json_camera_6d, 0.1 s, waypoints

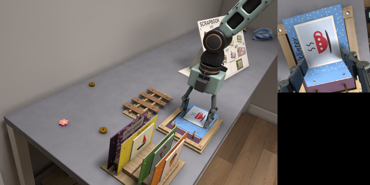R 197 85 823, -10 84 53, 82 37 -44, 75. Camera 519, 11 -84 -53
{"arm": {"position": [0.197, 0.085, 0.823], "rotation": [0.567, -0.388, 0.726, 0.817, 0.374, -0.439], "gripper": 0.075}}

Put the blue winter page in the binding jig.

{"arm": {"position": [0.196, 0.086, 0.824], "rotation": [0.569, -0.384, 0.727, 0.817, 0.369, -0.444], "gripper": 0.066}}
